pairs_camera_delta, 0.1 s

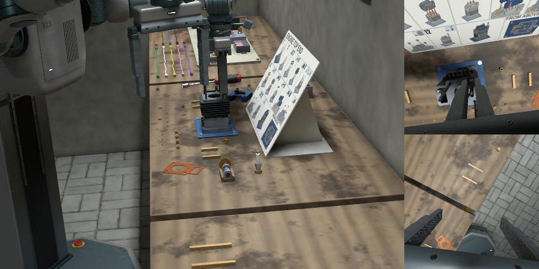R -59 -102 1344, 6 93 36, -91 20 -36, 128. L 65 -140 1998, 6 93 35, 7 35 -93, 15. Base. Camera 734, -6 -93 -36

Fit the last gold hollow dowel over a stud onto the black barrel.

R: position x=+0 y=+0 z=+0 | L: position x=-3 y=-52 z=-21 rotation rx=+0.1 ry=+0.0 rz=+0.1 | base forward=+0 left=+0 turn_left=+0.0
